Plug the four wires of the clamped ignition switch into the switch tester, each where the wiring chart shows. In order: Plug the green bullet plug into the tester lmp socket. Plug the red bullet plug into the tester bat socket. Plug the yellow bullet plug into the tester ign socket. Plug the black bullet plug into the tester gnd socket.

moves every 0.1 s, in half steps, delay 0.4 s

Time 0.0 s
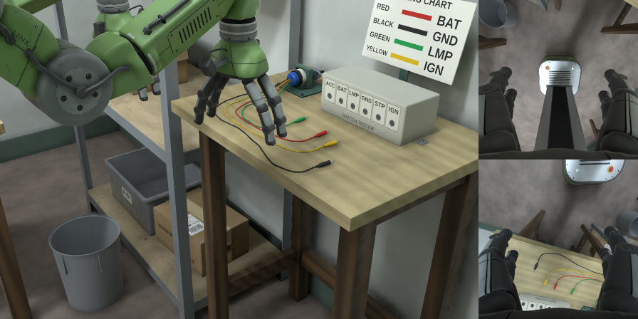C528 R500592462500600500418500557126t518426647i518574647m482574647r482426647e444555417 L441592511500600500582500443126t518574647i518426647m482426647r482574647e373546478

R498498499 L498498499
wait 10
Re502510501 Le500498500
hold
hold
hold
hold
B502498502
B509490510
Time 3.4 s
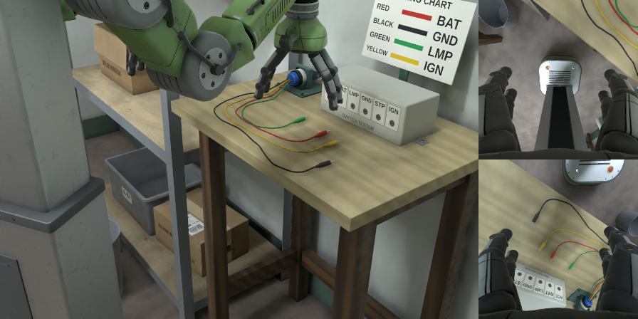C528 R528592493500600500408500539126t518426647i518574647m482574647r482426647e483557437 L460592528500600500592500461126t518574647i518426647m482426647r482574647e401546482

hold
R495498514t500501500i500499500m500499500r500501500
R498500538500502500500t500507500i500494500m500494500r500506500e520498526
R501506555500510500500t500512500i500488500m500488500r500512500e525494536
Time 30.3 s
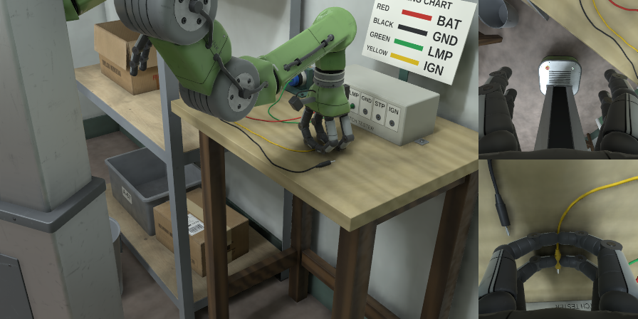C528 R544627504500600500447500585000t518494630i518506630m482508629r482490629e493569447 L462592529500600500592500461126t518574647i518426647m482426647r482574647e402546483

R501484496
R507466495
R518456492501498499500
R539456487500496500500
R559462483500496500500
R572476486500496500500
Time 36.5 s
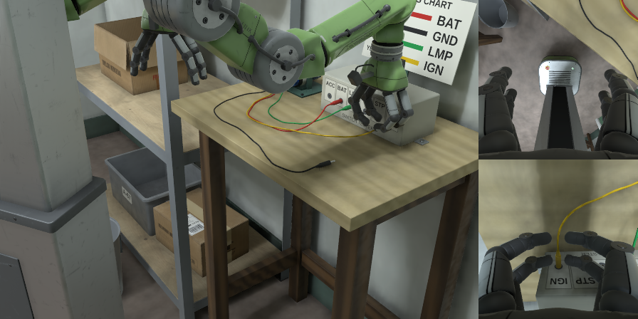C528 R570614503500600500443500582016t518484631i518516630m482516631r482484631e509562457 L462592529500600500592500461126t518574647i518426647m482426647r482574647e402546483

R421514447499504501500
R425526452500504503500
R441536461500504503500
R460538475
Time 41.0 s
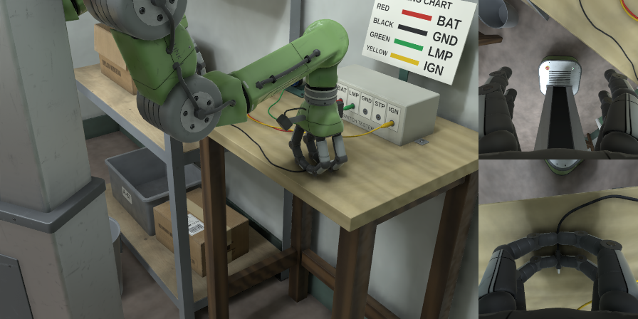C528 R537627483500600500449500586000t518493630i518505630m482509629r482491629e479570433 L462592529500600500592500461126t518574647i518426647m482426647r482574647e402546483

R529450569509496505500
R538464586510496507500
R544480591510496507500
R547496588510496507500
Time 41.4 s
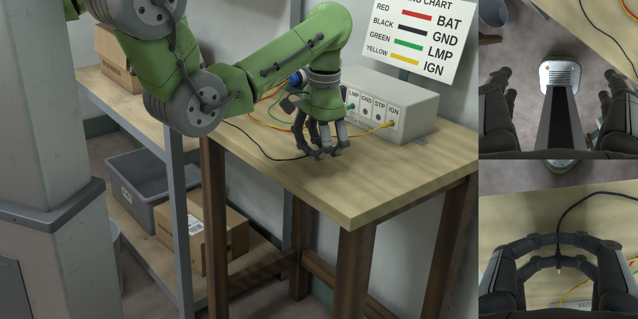C528 R539619486499600503449497586000t518493630i518505630m482509629r482491629e481569435 L462592529500600500592500461126t518574647i518426647m482426647r482574647e402546483

R548508578510496507500
R541514559512496505500
R533516541512496505500
R524514524
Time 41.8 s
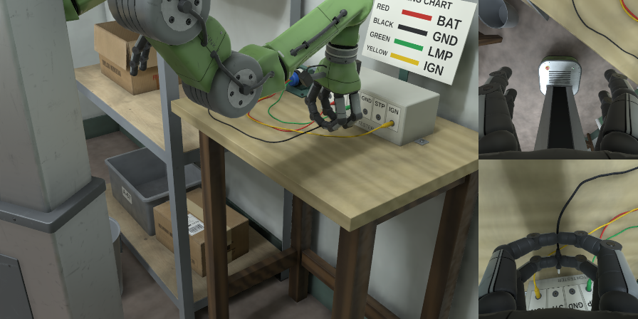C528 R547613505494599509446489584000t518493630i518505630m482509629r482491629e494567446 L462592529500600500592500461126t518574647i518426647m482426647r482574647e402546483

R513510512
R504506504
R500502500501500499500
hold
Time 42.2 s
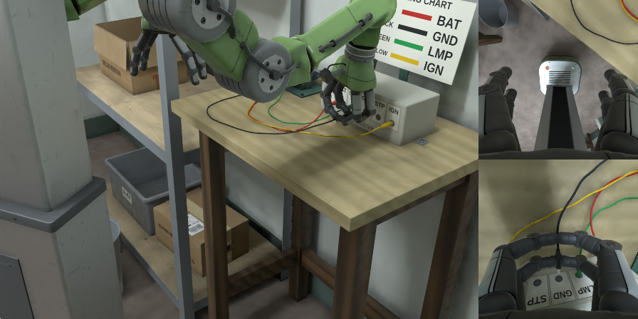C528 R556616517488598515445481581000t518493630i518505630m482509629r482491629e505565456 L462592529500600500592500461126t518574647i518426647m482426647r482574647e402546483

hold
hold
hold
hold
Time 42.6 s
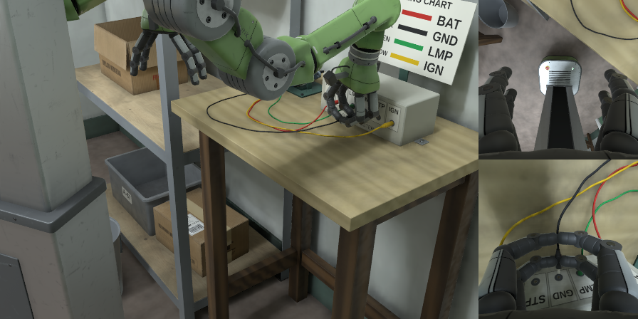C528 R557617518489598516444480581000t518493630i518505630m482509629r482491629e507565458 L462592529500600500592500461126t518574647i518426647m482426647r482574647e402546483

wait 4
R503498503
R507498507
R510498507
R510498507
R510498507
R512498508
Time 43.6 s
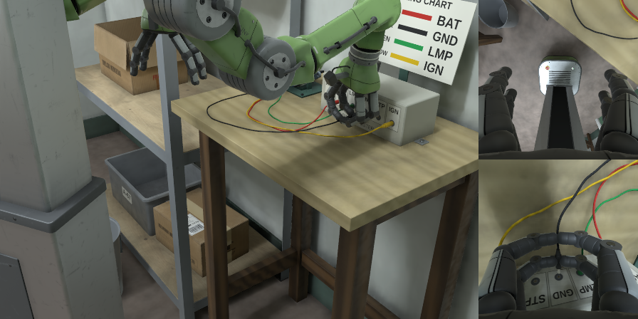C528 R558617519489598516444480581000t518493630i518505630m482509629r482491629e507565458 L462592529500600500592500461126t518574647i518426647m482426647r482574647e402546483

R515494511
R518494510
R518494510
R522492512
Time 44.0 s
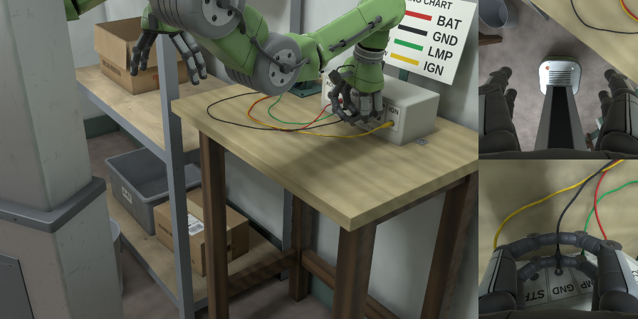C528 R560618520488598516444480581000t518493630i518505630m482509629r482491629e509564460 L462592529500600500592500461126t518574647i518426647m482426647r482574647e402546483

hold
hold
R504494501
R497496497
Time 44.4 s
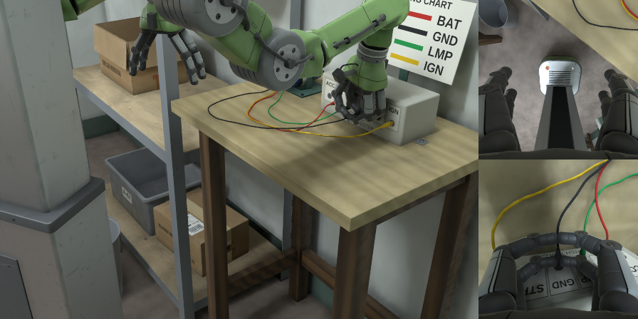C528 R563617522488598516445480581000t518493630i518505630m482509629r482491629e512562461 L461592529500600500592500461126t518574647i518426647m482426647r482574647e402546483

R496496496
hold
R497496497
hold
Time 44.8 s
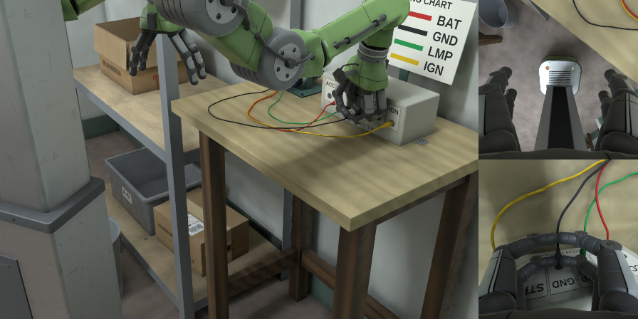C528 R563617522489598516444480581000t518493630i518505630m482509629r482491629e512562462 L461592529500600500592500461126t518574647i518426647m482426647r482574647e402546483

Ri500474478
Rt501512490i500481485m500481486r500519486
Rt501501497i500496496m500495496r500506496
Rt500492501i500509501m500505501r500495501
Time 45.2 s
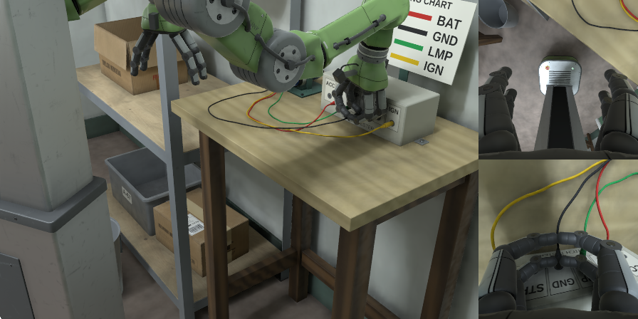C528 R563617522489598516444480581000t518493630i518505630m482509629r482491629e511563461 L462592529500600500592500461126t518574647i518426647m482426647r482574647e402546483

Rt500491501i500511501m500507501r500493501
Ri500511501m500507501r500493501
Ri500505501m500504501r500496501
Rt499500500i500501500m500501500r500499500
Rt500501500i500499500
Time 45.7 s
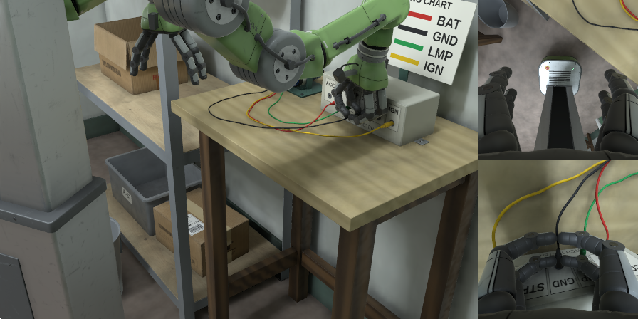C528 R562617521489598516444480581005t519489630i518509630m482512630r482489630e511563461 L462592529500600500592500461126t518574647i518426647m482426647r482574647e402546483

Rm500499500r500501500
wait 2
R491484495t500494500i500506500m500506500r500494500
R482466490t500488500i500511500m500511500r500489500
R471452482497500497500t500486500i500514500m500514500r500486500
R456444471494498495500
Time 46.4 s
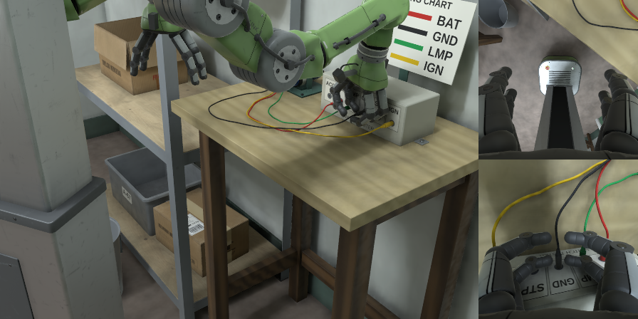C528 R562617521489598516444480581015t519485631i518516631m482516631r482484631e511563461 L462592529500600500592500461126t518574647i518426647m482426647r482574647e402546483

R438442458490498493500i500506500m500506500r500494500
R424444450487500494500
R424452450487500494500
R431464454487500494500
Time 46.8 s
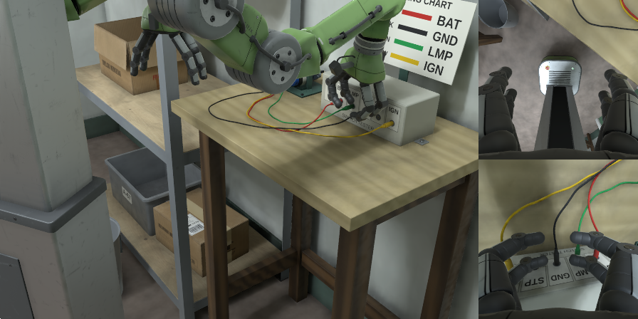C528 R559611519490598516444481581036t519474631i518525631m482525631r482475631e509563459 L462592529500600500592500461126t518574647i518426647m482426647r482574647e402546483

R444476463487500494500
R459484474487500494500
R478490486
R491496495496500499500
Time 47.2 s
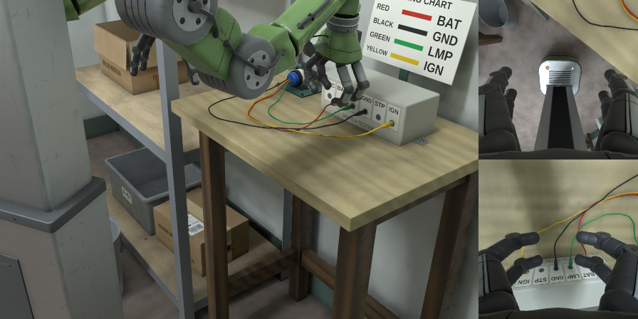C528 R545600510495600508443490582046t519469631i518531631m482531631r482469631e498562452 L462592529500600500592500461126t518574647i518426647m482426647r482574647e402546483

hold
hold
hold
hold
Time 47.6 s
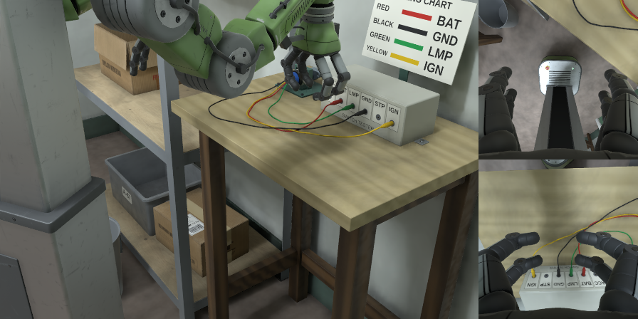C528 R537596504500600501443499582046t519469631i518531631m482531631r482469631e491559447 L462592529500600500592500461126t518574647i518426647m482426647r482574647e402546483

R498500496
hold
hold
hold
hold
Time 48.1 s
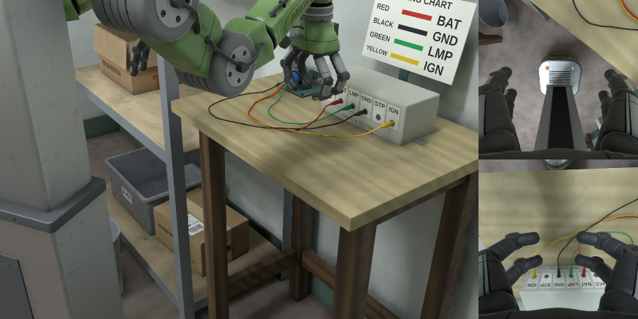C528 R537596504500600500443500582046t519469631i518531631m482531631r482469631e491559447 L462592529500600500592500461126t518574647i518426647m482426647r482574647e402546483

hold
hold
hold
hold
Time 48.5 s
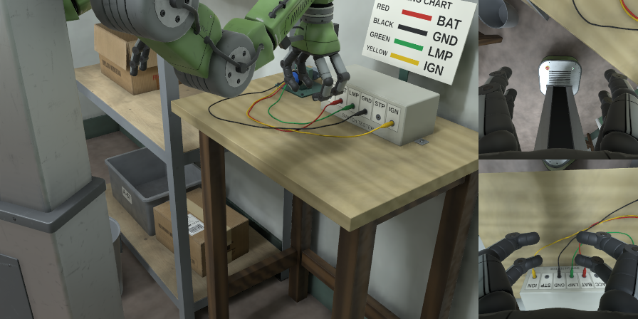C528 R537596503500600500443500582046t519469631i518531631m482531631r482469631e491559447 L462592529500600500592500461126t518574647i518426647m482426647r482574647e402546483

hold
hold
hold
hold
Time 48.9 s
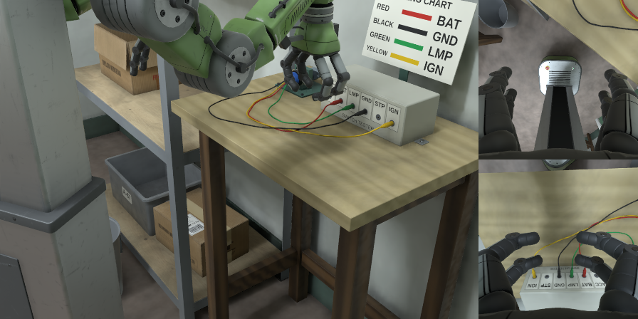C528 R537596503500600500443500582046t519469631i518531631m482531631r482469631e491559447 L462592529500600500592500461126t518574647i518426647m482426647r482574647e402546483

done
